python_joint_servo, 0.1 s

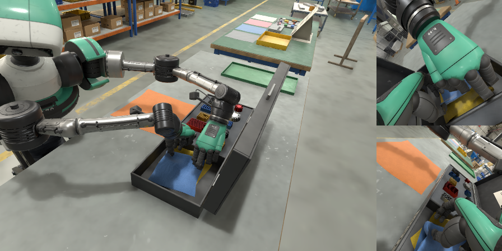R joints 113 -14 -90 38 125 -71 -57, 556 215 52, -1 1 -100, -24 97 1, 22, tips 15 29 124, 24 66 125, 6 66 126, -10 40 66, -22 39 59. L joints 107 45 -80 63 117 -79 -60, 651 238 51, 0 1 -100, -24 97 1, 22, tips 15 -28 124, 24 -65 125, 6 -66 125, -10 -41 66, -22 -39 60. Torso joints 120. Base. Camera 934 -227 588, -48 64 -60, 76 65 8
right.servo_j([1.966, -0.242, -1.568, 0.657, 2.179, -1.244, -0.987])
right.gripper.move(0.022)
right.move_thumb(0.015, 0.029, 0.124)
right.move_index(0.024, 0.066, 0.125)
right.move_middle(0.006, 0.066, 0.126)
right.move_ring(-0.010, 0.040, 0.066)
right.move_little(-0.022, 0.039, 0.059)
left.servo_j([1.864, 0.791, -1.398, 1.095, 2.035, -1.384, -1.046])
left.gripper.move(0.022)
left.move_thumb(0.015, -0.028, 0.124)
left.move_index(0.024, -0.065, 0.125)
left.move_middle(0.006, -0.066, 0.125)
left.move_ring(-0.010, -0.041, 0.066)
left.move_little(-0.022, -0.039, 0.060)
torso.move(0.120)
base.move(0.000, 0.000, 0.000)

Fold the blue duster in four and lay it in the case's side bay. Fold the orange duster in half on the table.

right.servo_j([2.026, -0.237, -1.540, 0.658, 2.182, -1.286, -0.950])
right.move_index(0.024, 0.067, 0.125)
right.move_little(-0.021, 0.039, 0.059)
left.servo_j([1.930, 0.786, -1.429, 1.076, 2.070, -1.410, -1.028])
left.gripper.move(0.023)
left.move_thumb(0.015, -0.028, 0.125)
left.move_index(0.024, -0.066, 0.126)
left.move_middle(0.007, -0.066, 0.126)
left.move_little(-0.021, -0.039, 0.059)
